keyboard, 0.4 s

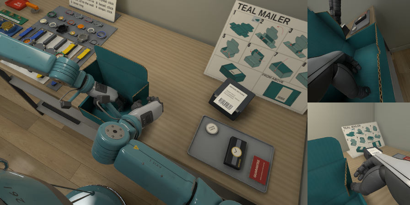R -11 507 307, -17 67 72, 97 0 23, 17, tips 16 31 124, 21 63 125, 4 63 125. L -141 635 353, 1 100 -3, -100 0 -8, 52, tips 15 -14 124, 21 -81 125, 4 -80 125. Base. Camera 652, 3 86 52, 100 -4 0

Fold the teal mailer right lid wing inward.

R> a1 s5 k2 e2 z4 thumb 0 -1 0 L> z2
